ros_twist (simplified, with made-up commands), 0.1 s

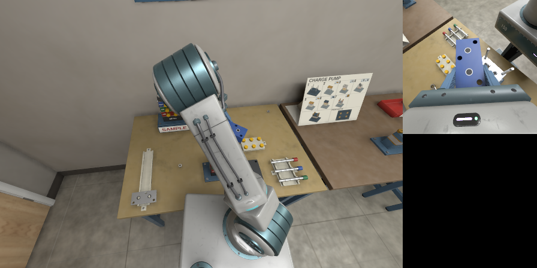R 439 52 262, -34 -60 -72, -87 49 0, 58. Base. Camera -1 153 808, 59 2 -80, 3 -100 0

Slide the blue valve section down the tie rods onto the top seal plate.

twist: {linear: {x: -0.054, y: 0.128, z: -0.007}, angular: {x: -0.05, y: -0.03, z: 1.18}}
gripper: {position: 0.048}
cmd_vel: {linear: {x: 0.000, y: 0.000}, angular: {z: 0.00}}
